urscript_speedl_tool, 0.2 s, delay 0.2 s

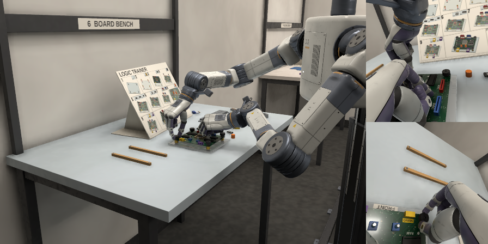R -28 396 1237, 0 100 -1, -82 -1 -57, 5, tips 13 33 123, 16 60 126, 6 45 63, -10 43 56, -22 41 51. L 87 403 1275, -33 80 50, 92 39 -3, 0, tips 21 -44 81, 17 -51 125, 6 -44 74, -10 -40 66, -22 -39 59. Base. Camera 433, 0 27 96, 100 0 0

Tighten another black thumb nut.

speedl(in_tool([0.001, -0.001, 0.000, 0.01, 0.00, 0.31]), a=5) # right
rq_move(255) # right
set_thumb([0.000, 0.000, 0.000]) # right
set_index([0.000, 0.000, 0.000]) # right
set_middle([0.000, 0.000, 0.000]) # right
set_ring([0.000, 0.000, 0.000]) # right
set_little([0.000, 0.000, 0.000]) # right
speedl(in_tool([0.000, 0.000, 0.000, 0.00, 0.00, 0.00]), a=5) # left
rq_move(255) # left
set_thumb([0.000, 0.000, 0.000]) # left
set_index([0.000, 0.000, 0.000]) # left
set_middle([0.000, 0.000, 0.000]) # left
set_ring([0.000, 0.000, 0.000]) # left
set_little([0.000, 0.000, 0.000]) # left
set_base([0.000, 0.000, 0.00])
